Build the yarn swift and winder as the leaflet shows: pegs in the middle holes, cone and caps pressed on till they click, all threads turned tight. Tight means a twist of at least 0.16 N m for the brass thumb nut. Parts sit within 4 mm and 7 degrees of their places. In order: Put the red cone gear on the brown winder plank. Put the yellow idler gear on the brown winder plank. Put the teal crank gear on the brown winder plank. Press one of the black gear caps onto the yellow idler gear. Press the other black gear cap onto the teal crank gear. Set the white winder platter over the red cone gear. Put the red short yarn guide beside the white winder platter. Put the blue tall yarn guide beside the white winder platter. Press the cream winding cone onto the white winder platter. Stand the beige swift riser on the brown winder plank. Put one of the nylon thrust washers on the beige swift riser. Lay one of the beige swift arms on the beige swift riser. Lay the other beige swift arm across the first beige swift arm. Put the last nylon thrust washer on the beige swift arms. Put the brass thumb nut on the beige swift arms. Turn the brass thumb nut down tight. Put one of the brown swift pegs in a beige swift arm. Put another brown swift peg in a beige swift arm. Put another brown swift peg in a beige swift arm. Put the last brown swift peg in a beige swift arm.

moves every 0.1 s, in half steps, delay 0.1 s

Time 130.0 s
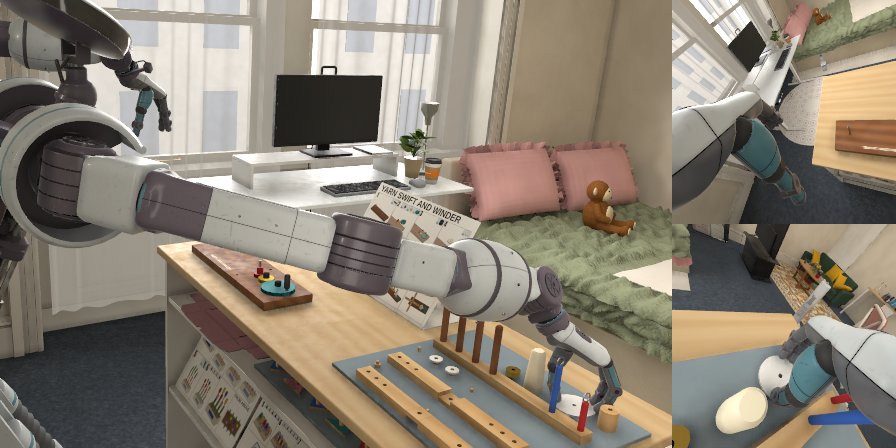C517 R637687568500600500597500477057t521519654i534594655m509599656e520597512 L377597755500600500463500407119t521514652i530370654m506370654e257541695

Rt500504499i499499499m500497498
R500506502t501508499i499497499m500495499
hold
Rt501508499
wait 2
R500500500
R500494500
R500476500
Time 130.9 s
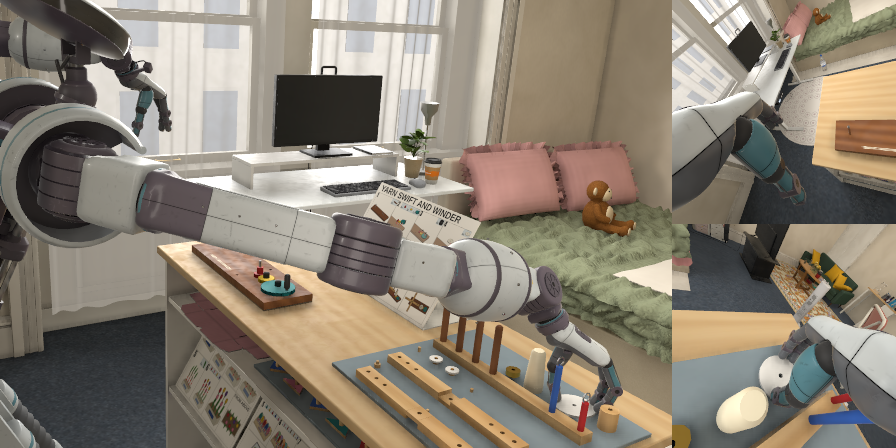C517 R637687568500600500597500477057t521520653i534595655m509600655e520597512 L378597755500600500463500407119t521514652i530370654m506370654e257541695

R500454500
R496432501
R491420505
R477418517500498500500e500458476
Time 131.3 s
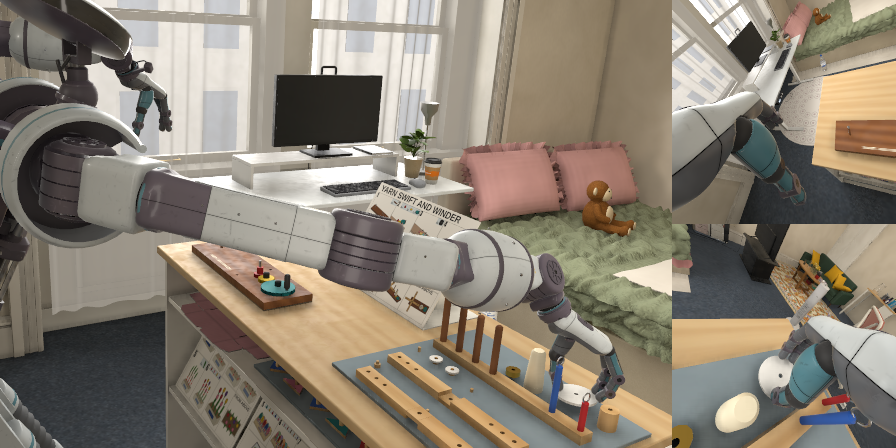C517 R637678568500600500597500477057t521520653i534595655m509600655e519593509 L378597755500600500463500407119t521514652i530370654m506370654e257541695

R463422531500496502500e494456473
R444428546500494502500e494462473
R432432556500494502500e494468475
R424440561500494502500e495472479
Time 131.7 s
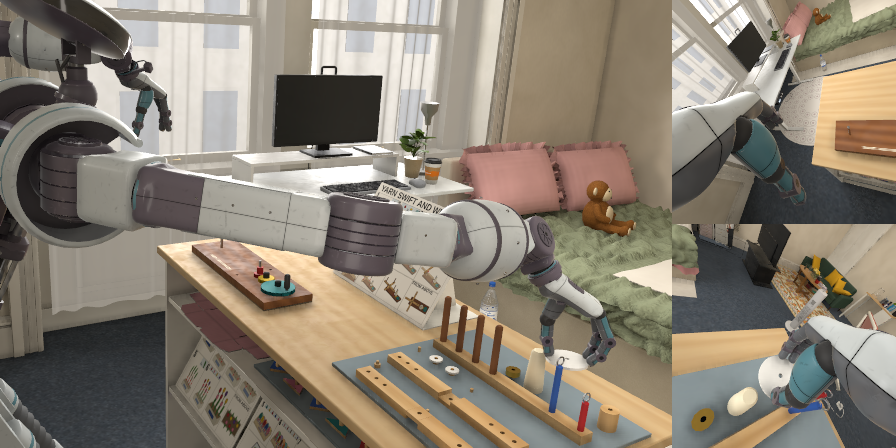C517 R629661574500600500598500479057t521520653i534595655m509600655e518585503 L378597755500600500463500407119t521514652i530370654m506370654e257541695

R421444565500494502500e496474487
R419456566500494502500e499480496
R416468570500492502500e500484500
R412488573500492502500e503492507
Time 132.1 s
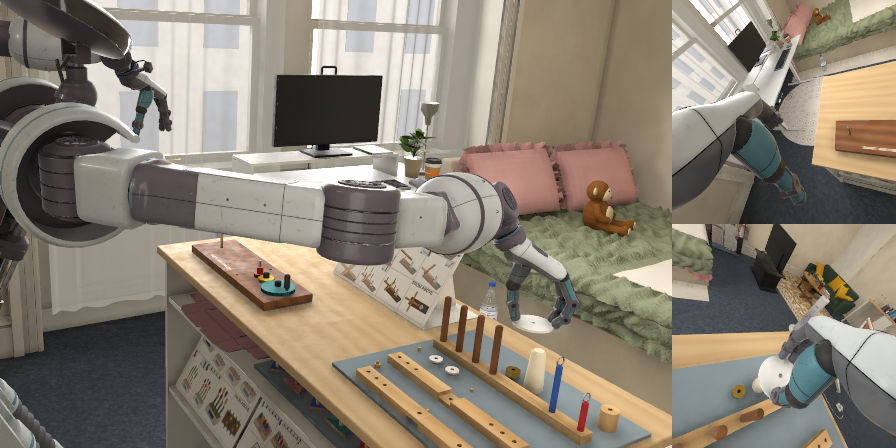C517 R613649587501600500599499483057t521520653i534595655m509600655e517579499 L378597755500600500463500407119t521514652i530370654m506370654e257540695

R411494575500492502500e504494513
R411500577500492502500e507496521
R409502577499492504500e508498526
R407504577499492504500e510500530
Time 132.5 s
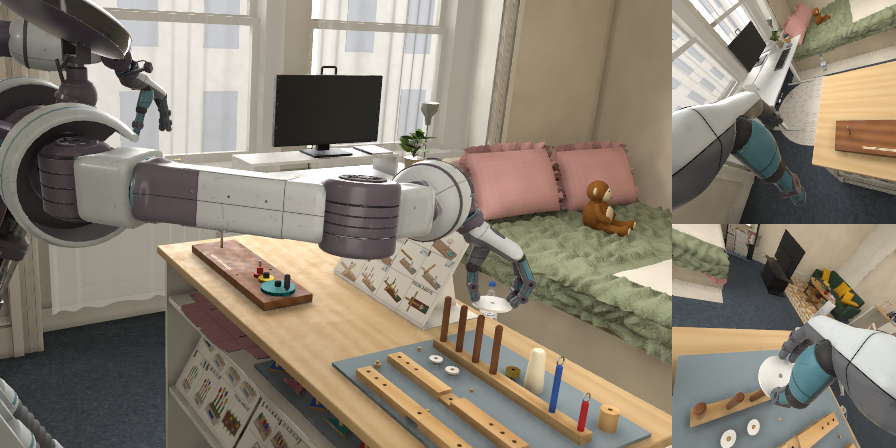C517 R594647602501600500599499489057t521520653i533595655m509600655e518578501 L378597755500600500463500407119t521514652i530370654m506370654e257541695

R409500577500492502500e509496532
R409502575500492502500e510496538
R411502575500492502500e510498540
R411506575500492502500e511500548
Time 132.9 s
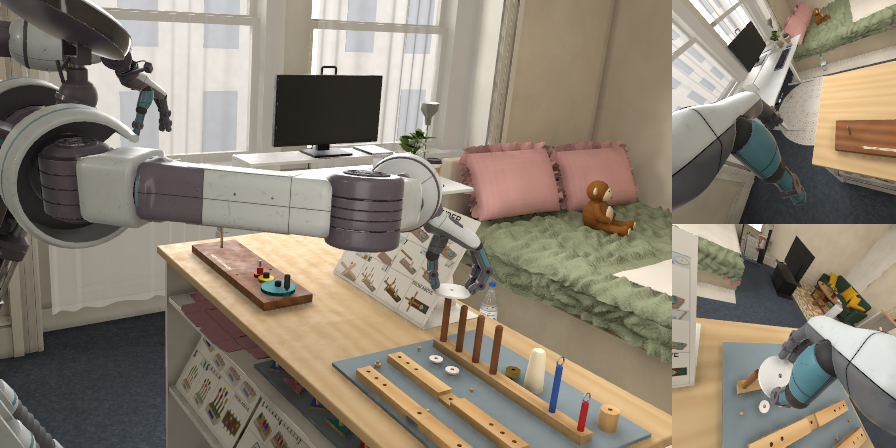C517 R575648618500600500600500495057t521520653i533595655m509600655e520577507 L378597755500600500463500407119t521514652i530370654m506370654e257541695

R411510575500492502500e510502550
R410514573500492502500e510506554
R409514575500492500500e510506564
R411514575500492500500e509506570
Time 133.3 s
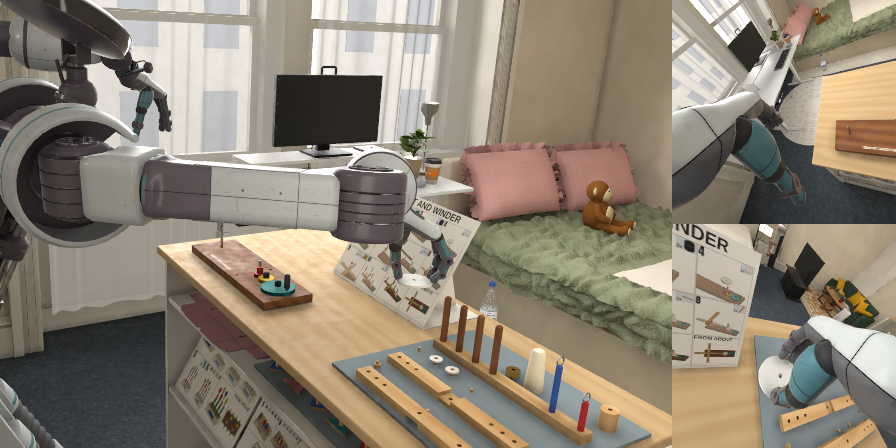C517 R556649633500600500600500501057t521520653i533595655m509600655e522578518 L378597755500600500463500407119t521514652i530370654m506370654e257541695

R412516573500492502500e507508572
R412514573500492502500e505508574
R412516573500492500500e502508579
R409518575500492502500e499512583
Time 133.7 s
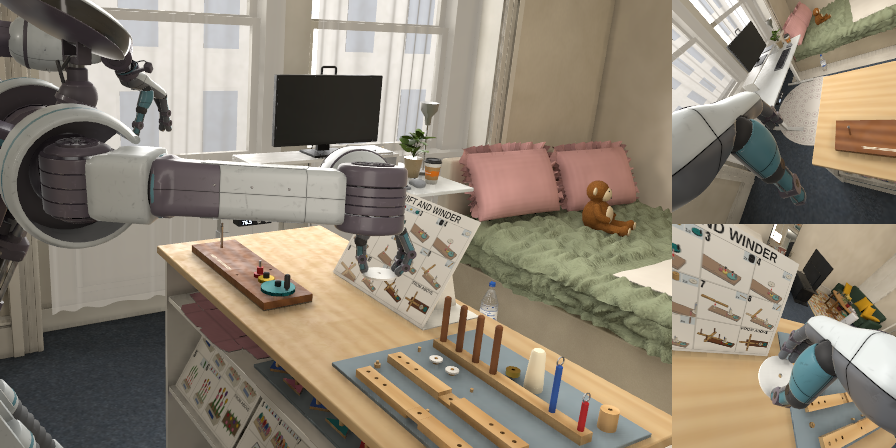C517 R537652649500600500600500506057t521520653i533595655m509600655e523579533 L378597755500600500463500407119t521514652i530370654m506370654e257541695

R411514575500492502500e495510584
R412516573500492502500e493512586
R412514573500492500500e488512589
R410518573500492500500e486516591
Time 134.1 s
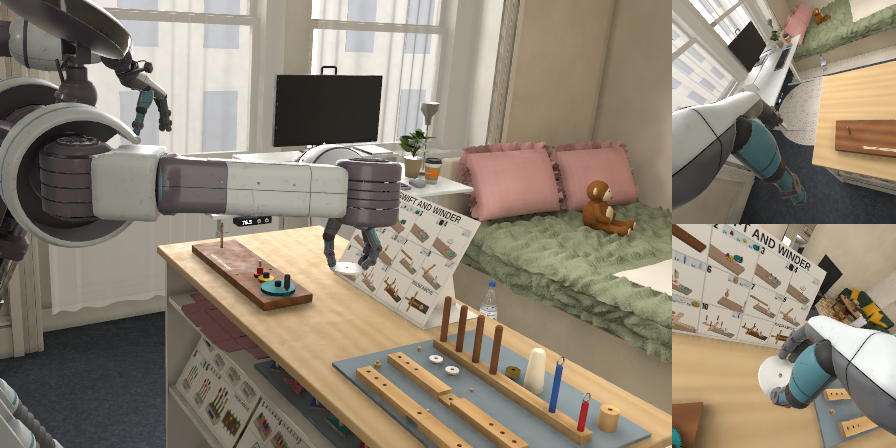C517 R518655664499600500599501512057t521520653i533595655m509600655e522581551 L378597755500600500463500407119t521514652i530370654m506370654e257541695

R411514575502492500500e479514594
R410518573500492500500e478516592
R412512573500492500500e471514593
R412516573500492500500e467516592
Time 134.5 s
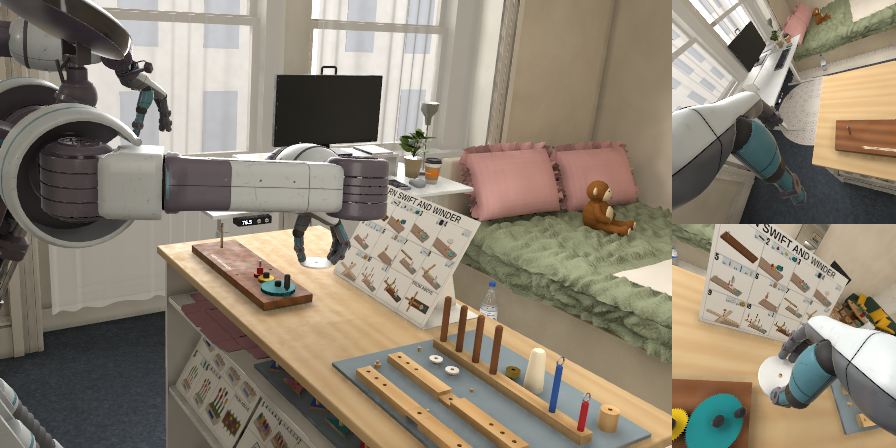C517 R499659679499600500598501518057t521520653i533595655m509600655e518584570 L378597755500600500463500407119t521514652i530370654m506370654e257541695

R412514573502492500500e464514589
R412518571502492500500e460516587
R417516568500492500500e456516584
R426512561500494500500e458514574
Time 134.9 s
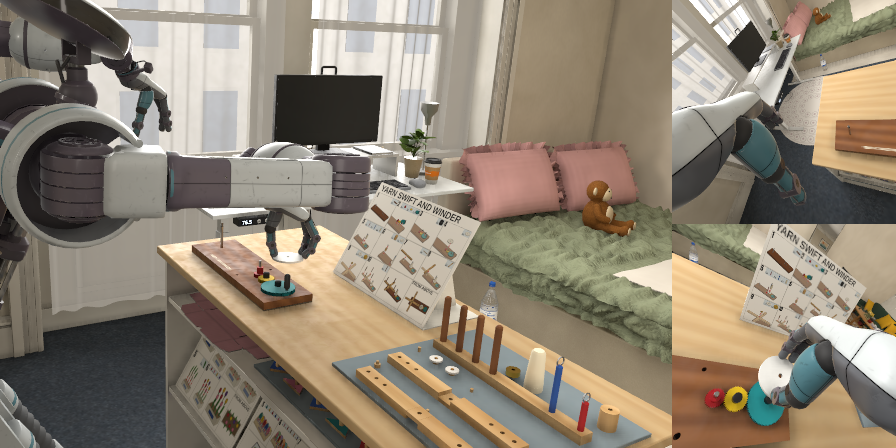C517 R480662695499600500597501523057t521520653i533595655m509600655e510588589 L378597755500600500463500407119t521514652i530370654m506370654e257541696

R435512555502494500500e462514563
R449510543e468510548
R461508530500496500500
R477512519
